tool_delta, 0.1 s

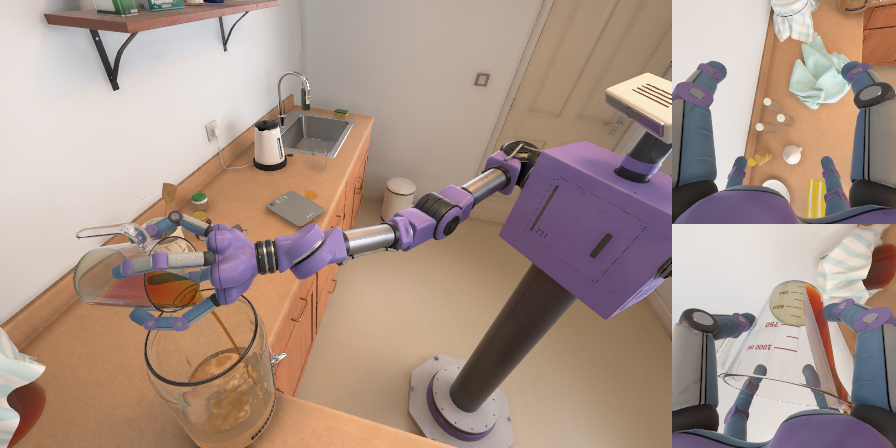R -291 392 324, -96 0 -27, 22 56 -80, 102, tips 0 -64 178, 81 1 179, 1 57 178, -55 0 177. L 635 255 -146, -64 75 -14, -46 -23 86, 195, tips 0 110 179, 110 0 179, 0 -110 179, -110 0 179. Camera 1750, 3 64 77, 100 -5 0

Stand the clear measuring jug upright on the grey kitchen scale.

R498500500501499500485t500536489i444499487m499451479r546500480 L500500500
